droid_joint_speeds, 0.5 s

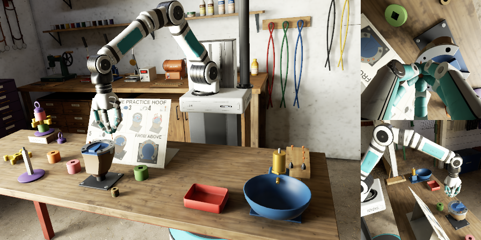R joints 23 28 89 0 62 63, 600 -223 215, 2 0 -100, 7 -100 0, 4, tips 0 -10 146, 9 -3 147, 6 8 146, -6 8 146, -10 -3 147. Torso joints 681. Base. Camera 1463 436 596, -87 -37 -33, -36 93 -9

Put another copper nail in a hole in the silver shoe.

[0.02, 0.06, -0.06, -0.01, 0.01, 0.00, 1.00, 0.000, 0.000, 0.000, 0.000, 0.000, 0.000, 0.000, 0.000, 0.000, 0.000, 0.000, 0.000, 0.000, 0.000, 0.000, 0.000, 0.000, 0.000, 0.000]
